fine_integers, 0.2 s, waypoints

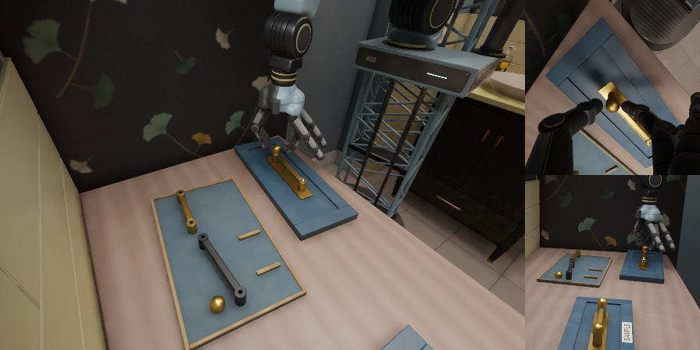R 580 -66 77, 0 0 -100, -51 86 0, 31, tips 0 -29 176, 30 125 157, 0 26 178, -30 123 159. Base. Camera 1058 355 461, -56 -55 -61, -73 68 5
58048,-6635,7680,8367,-30266,-22,3146,0,-2876,17561,3034,12464,15683,0,2600,17755,-3034,12269,15885,0,0,0

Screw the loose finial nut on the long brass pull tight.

57987,-6516,7665,8249,-30298,-26,2741,0,-2576,17561,3034,12469,15699,0,2350,17755,-3034,12512,15713,16,0,1
